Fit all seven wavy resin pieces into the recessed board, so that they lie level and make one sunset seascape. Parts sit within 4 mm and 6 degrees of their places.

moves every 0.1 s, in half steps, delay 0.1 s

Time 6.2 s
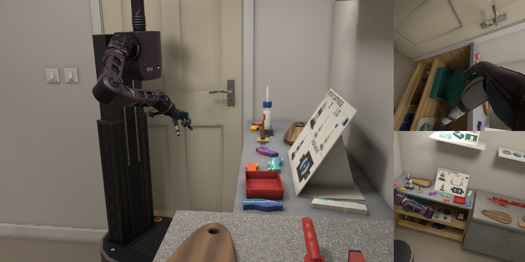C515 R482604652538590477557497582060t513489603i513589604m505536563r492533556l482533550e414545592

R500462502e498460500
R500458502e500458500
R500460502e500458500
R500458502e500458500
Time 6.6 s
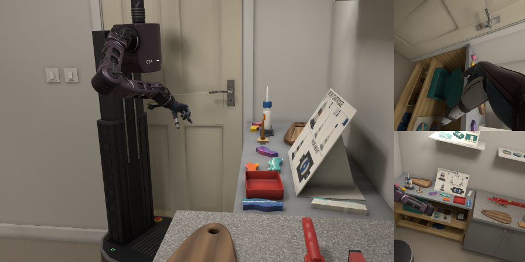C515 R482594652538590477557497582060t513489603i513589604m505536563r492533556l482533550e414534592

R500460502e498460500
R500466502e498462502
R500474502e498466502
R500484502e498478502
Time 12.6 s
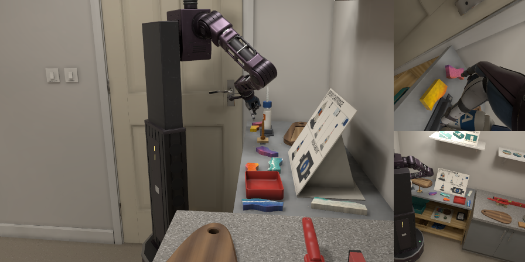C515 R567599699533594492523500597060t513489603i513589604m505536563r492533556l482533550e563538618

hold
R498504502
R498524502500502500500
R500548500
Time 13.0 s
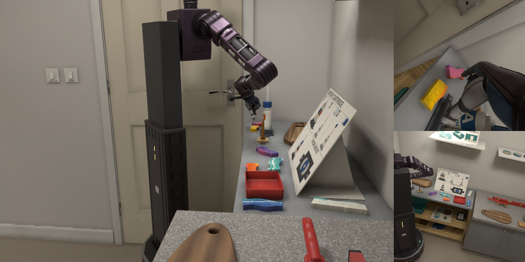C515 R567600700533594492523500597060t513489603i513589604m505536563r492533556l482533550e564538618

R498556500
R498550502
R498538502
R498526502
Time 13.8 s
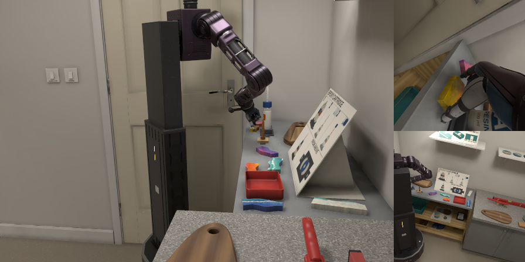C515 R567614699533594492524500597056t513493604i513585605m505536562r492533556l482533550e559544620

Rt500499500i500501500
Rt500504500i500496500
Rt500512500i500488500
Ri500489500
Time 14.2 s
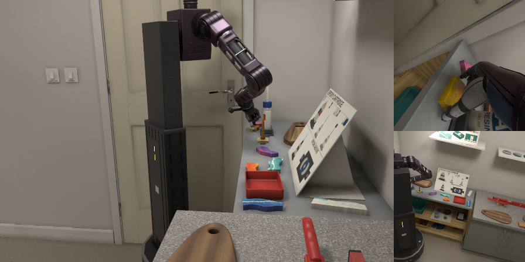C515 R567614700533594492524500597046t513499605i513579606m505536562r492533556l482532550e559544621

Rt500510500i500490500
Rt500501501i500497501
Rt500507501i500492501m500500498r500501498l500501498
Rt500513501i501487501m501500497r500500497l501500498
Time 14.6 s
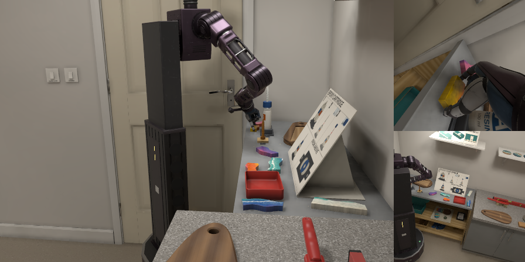C515 R567614700533594492524500597043t513501605i513576606m505536562r492534555l482533550e559544621

Rt500514500l501500498
Rm500500497r500500498l501500498
Ri500488500r500500498
Ri500487500m500500497r500500498l500500498
Rr500500498l500500498
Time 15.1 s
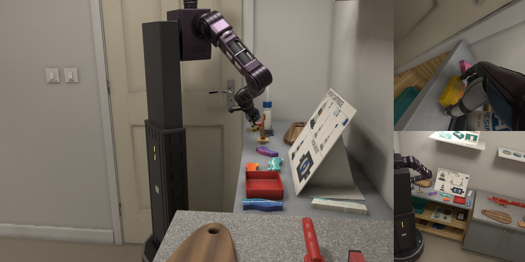C515 R567614700533594492524500597042t513502605i513576606m505536556r492533551l482533546e559544621

hold
Rm500500498r500500498l500501498
hold
hold
Rm500501498r500501499l500501499
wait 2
R498496502
R498490502r500501499
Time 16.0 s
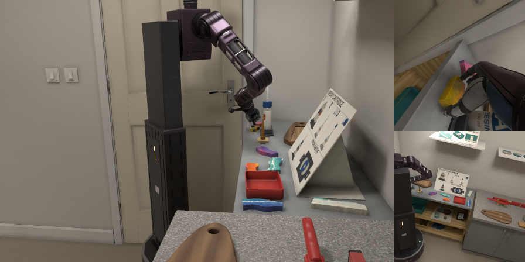C515 R567614700533594492524500597042t513502605i513576606m505537553r492534548l482535543e559544621

R500482502
R499472504
R496462515501502504500
R496452527499506508500e523490516
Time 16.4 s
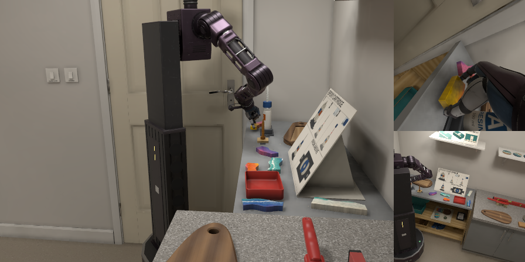C515 R567610700533594492524500597042t513502605i513576606m505537553r492535548l482535543e561542620

R501442544500514510500r499501499e528496534
R505438554500522512500e524502547
R513440553500530512500
R523446541502536510500
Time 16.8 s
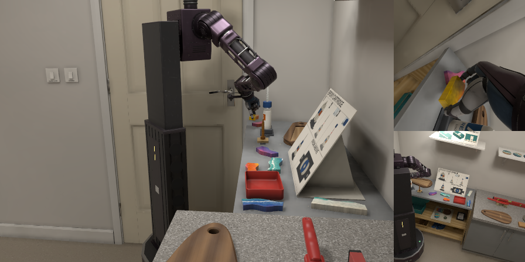C515 R568598709524596489536502593042t513502605i513576606m505537553r491536547l482535543e566542629

R533456529501540506500
R534464521500538502500e521496539
R529474515500530500500e565444550
R527484506498522498500e593400555
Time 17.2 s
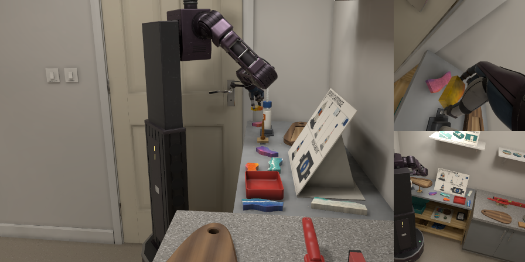C515 R573590714517597485557503582042t513502605i513576606m505537553r491536547l482535543e568543635

R530488499497520496500e585390559
R530490497498522498500e562402556
R535488494498528498500e548406557
R547486492497534496500e536410559
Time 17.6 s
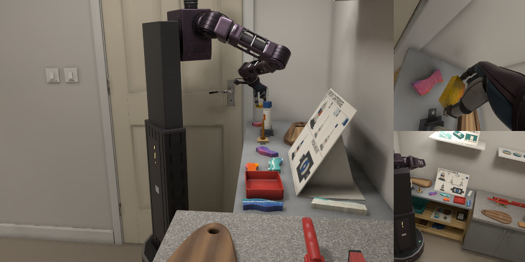C515 R580587714516597481570502572042t513502605i513576606m505537553r491536547l482535543e585523647

R555486489495538495500e525422553
R558490484495540495500e515442538
R559494480495540495500e508460525
R559498478495538495500e505472517
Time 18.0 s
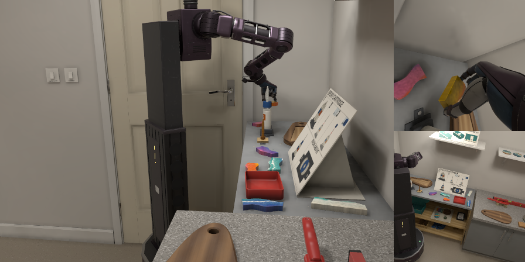C515 R591585711513596475586501551042t513502605i513576606m505537553r491536547l482535543e590507657

R559500476495538495500e502482514
R560504472495538495500e501488508
R563510465493540497500e500492512
R564516459493538497500e500498510
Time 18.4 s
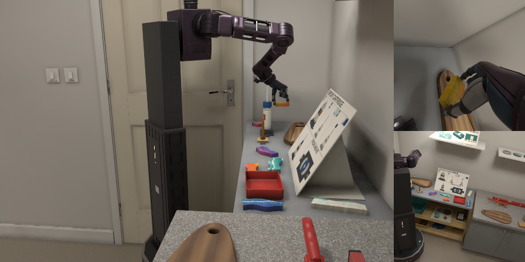C515 R604585705508595469597500525042t513502605i513576606m505537553r491536547l482535543e591503660

R565520454495538497500e499506496
R562526447498538498500e498518488
R553536440500534500500e497528482
R545544440500530500500e493534483
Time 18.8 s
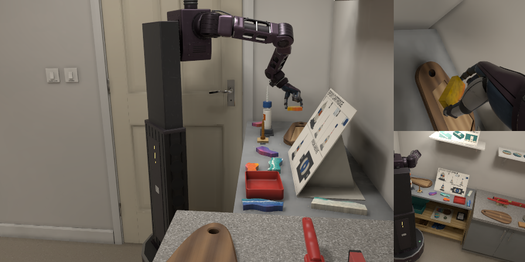C515 R619591694498594465600499494042t513502605i513576606m505537553r491536547l482535543e591505659

R528546451500522502500e492534487
R513538467502512500500e492532487
R503524483
hold
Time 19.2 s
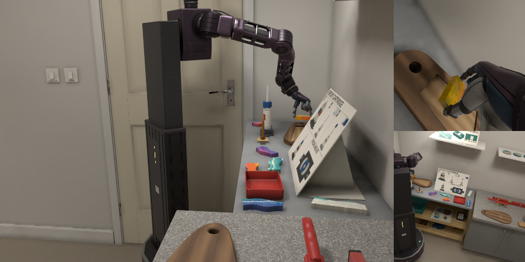C515 R624600684493594466598500480042t513502605i513576606m505537553r491536547l482535543e589512656

R498498500500500500500
R496498503
hold
hold
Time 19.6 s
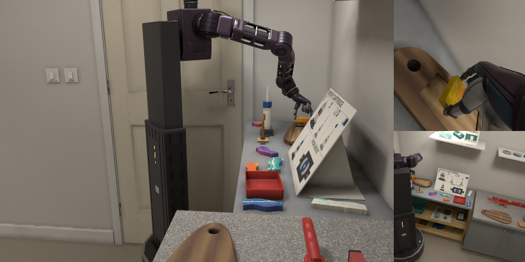C515 R625600684493594467598500480042t513502605i513576606m505537553r491536547l482535543e589512656

hold
hold
R496496501
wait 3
R499518506
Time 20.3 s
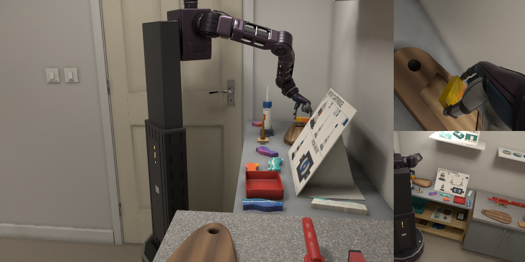C515 R624600684493594467598500480042t513502605i513576606m505537553r491536547l482535543e589512656

R500536510500498500500
R497538509
R496528503
R496520501
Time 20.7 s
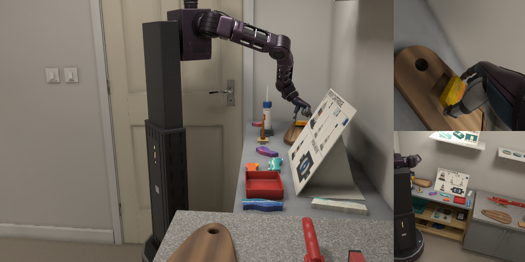C515 R625607685493594466598501481042t513502605i513576606m505537553r491536547l482535543e587517659

R498514502
R499508508
R500502514
R501498518
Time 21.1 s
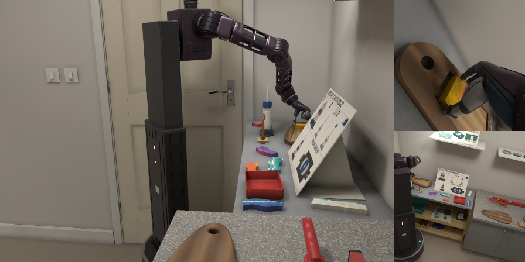C515 R625610686493594467598501481042t513502605i513576606m505537553r491536547l482535543e586519661

R501498516
R500500510
Rt500510500i500491500
R496500503t500503500i500497500
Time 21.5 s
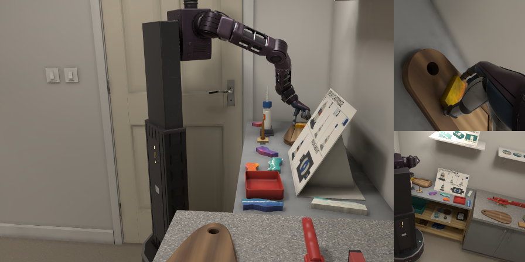C515 R625610689493594466598500481042t513502605i513576606m505537553r491536547l482535543e585520663

Rt500499500i500501500
Rt500497500i500503500
Rt500495500i500505500
Rt500494500i500506500m500499504r500500503l500500501
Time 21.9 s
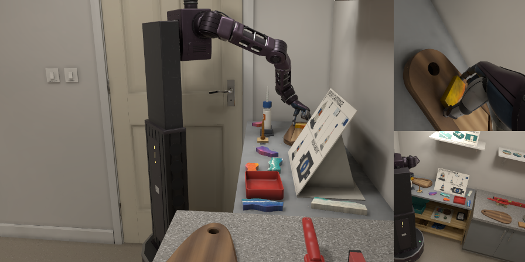C515 R625610689493594467598500481046t513499605i512579606m505537553r491536547l482535543e585520663

Rt500496500m500499506r500499503l500498504
Ri500502500m500499506r500498506l500499503
R498498500m500500505r500500503
R498492500m500500504r500500503l501500501
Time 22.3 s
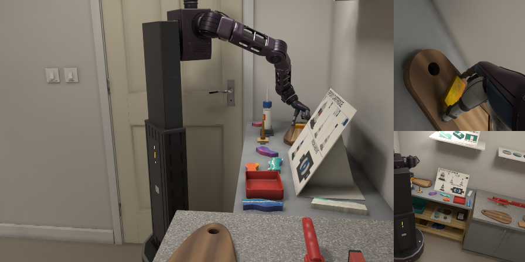C515 R625610689493594467598500481054t513494605i512584605m505536558r491534551l481533546e585520663

R498486500t500504500i500497500r500500503l501499504
R498474500i500497500
R498468500t500504500
R498476500t500503500i500501499
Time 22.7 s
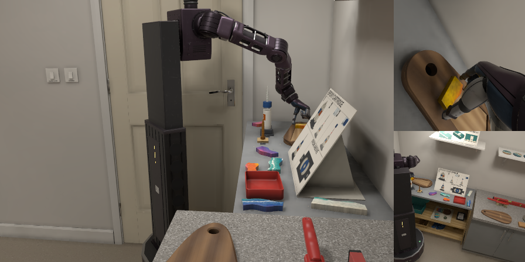C515 R625606689493594467598500481047t513498605i512578607m505536562r491534555l482532550e587517661

Rt500504500i500503499
hold
R498498502i500505499
Rt500506500i500499500m500500499r500500499l500501499
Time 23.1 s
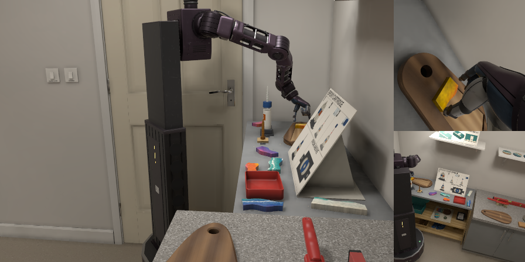C515 R625604689493594467598500481042t513502605i513578607m505536562r491534555l482532550e587516661

Rt500500499i500503499m500501500r500499500l500501500
Rt500499500i500502499
Ri500502499m500500501r500500501
Rt500499500i500499499l500499500
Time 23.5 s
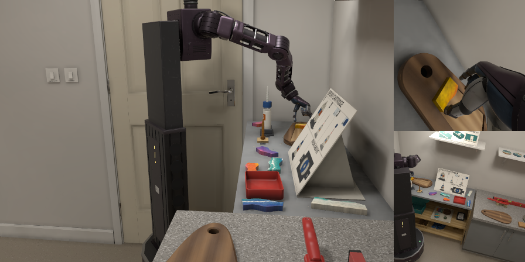C515 R625604689493594467598500481043t513502605i513580606m505537562r491534555l482533550e587516661

Ri500498499
Ri500497500
R498494500t500505500i500496500m500500499r500500499
R498486500t499500500i500499500m499500500r501500500e506486499
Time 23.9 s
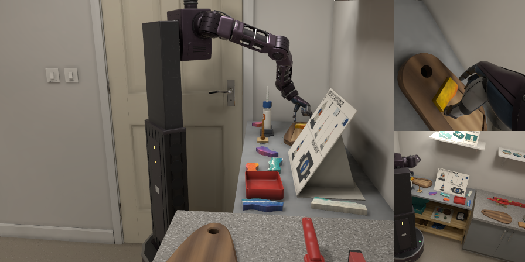C515 R625604689493594467598500481042t513502604i513577605m505536563r491534556l482532550e587516661

R497474492502502500500t500499500m499500500
R494464479504506499500
R488458453508510499500m501500500r499500500
R480460430514514498500m501500500r499500500
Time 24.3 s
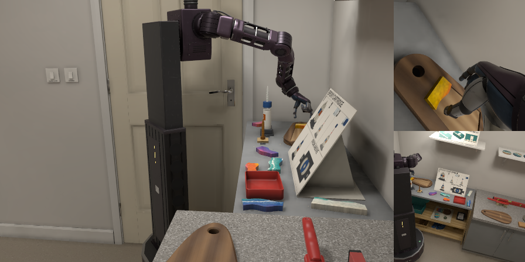C515 R624598684493595470597500477041t513503604i513576605m505536562r492534556l482532550e590510654

R470466410518514499500
R461472399520512499500e487464376
R454476398520508499500e475466376
R448480399518506499500e461474377
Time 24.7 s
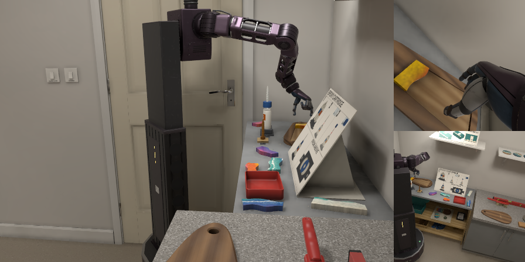C515 R617592665492598484595503469041t513502604i513576605m505536562r491534556l482532550e587503629

R442482400518504499500
R439486401518502499500e423490367
R437488403518500499500e405496372
R437488403516498497500
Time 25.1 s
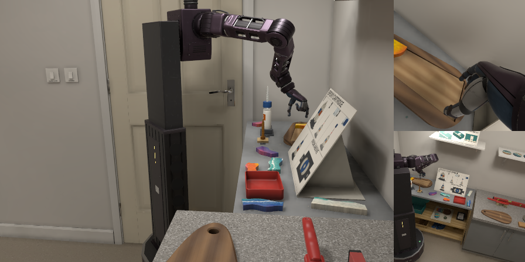C515 R607589647493600496595505468041t513502604i513576605m505536562r491534556l482532550e577500609

R435488404516498497500
R433492406516498497500
R436494407514498498500
R436496407512500498500
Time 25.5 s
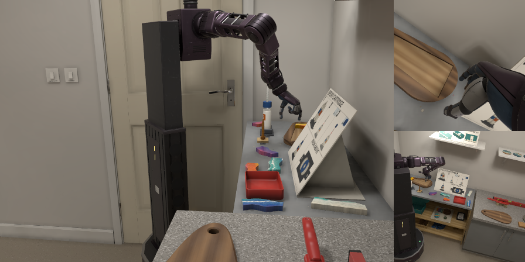C515 R591587625495600509595507471041t513502604i513576605m505536562r491534556l482532550e550494585

R433498406511500496500
R434500408511500496500
R434502410510500496500
R434504410510500496500
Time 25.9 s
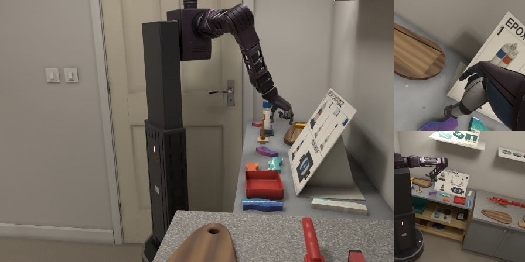C515 R579586608498599516596507471041t513502604i513576605m505536562r491534556l482532550e534488579

R434506408510500496500
R434508408508500497500
R434512408507500495500
R434516410507500495500
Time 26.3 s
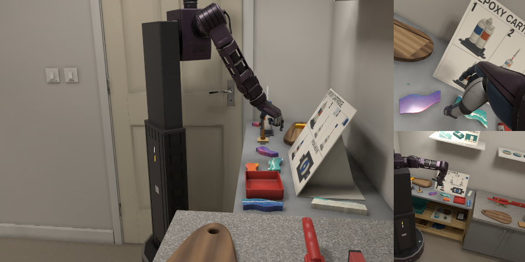C515 R564588586502597523596505472041t513502604i513576605m505536562r491534556l482532550e504489577

R432520412505502495500
R434522412505502495500
R441524417505502495500
R447526426503502495500
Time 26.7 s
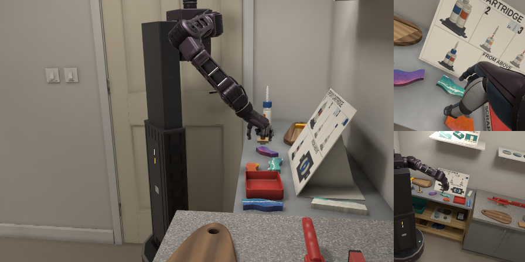C515 R550593567506596527596502471041t513502604i513576605m505536562r491534556l482532550e485503583

R458528442501502496500
R466530457
R482522475500500498500
hold
